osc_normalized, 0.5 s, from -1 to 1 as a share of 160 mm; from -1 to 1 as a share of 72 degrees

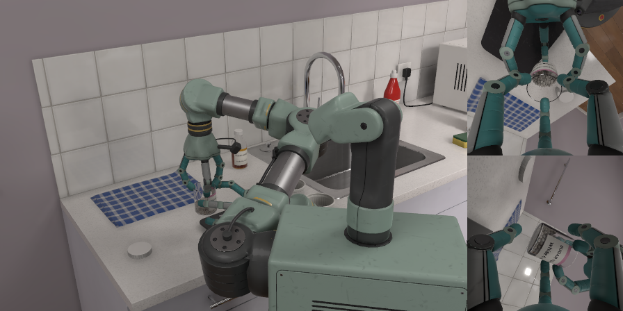R 459 377 116, 3 100 1, -1 -1 100, 84, tips 0 -50 147, 43 25 147, -43 25 147. L 460 387 164, 1 0 -100, -90 -44 -1, 49, tips 0 31 146, 29 -17 146, -29 -17 146. Camera -634 41 735, 89 22 -39, 22 -97 -4

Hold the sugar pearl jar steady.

[0.003, -0.004, 0.000, 0.000, 0.000, 0.000, -0.09, 0.000, 0.030, 0.000, -0.023, -0.017, -0.001, 0.023, -0.017, -0.001, 0.002, 0.002, -0.003, -0.002, 0.002, 0.002, 0.52, 0.000, 0.000, 0.000, 0.000, 0.000, 0.000, 0.000, 0.000, 0.000]
